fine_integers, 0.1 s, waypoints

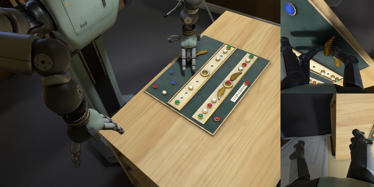R 510 -326 263, 0 0 -100, 0 100 0, 126, tips 0 -75 145, 23 74 147, 0 74 147, -23 74 147. L 370 307 43, 0 0 -100, -63 78 0, 18, tips 0 20 145, 23 -99 133, 0 -16 146, -23 -97 134. Base. Camera 849 -377 822, -51 36 -78, 71 69 -15
51031,-32649,26321,-4,-31395,-1,12610,0,-7531,14509,2303,7363,14674,0,7363,14674,-2303,7363,14674,37044,30716,4289,-10505,29597,67,1812,0,1955,14498,2303,-9872,13264,0,-1627,14646,-2303,-9651,13446,0,0,0

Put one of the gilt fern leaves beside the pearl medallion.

50994,-32623,26336,-5,-31406,-7,12610,0,-7528,14510,2303,7360,14675,0,7360,14675,-2303,7360,14675,37334,30775,5005,-9551,29913,77,373,0,1767,14399,2303,-9737,13288,0,-1360,14577,-2303,-9987,13158,-7,0,-1
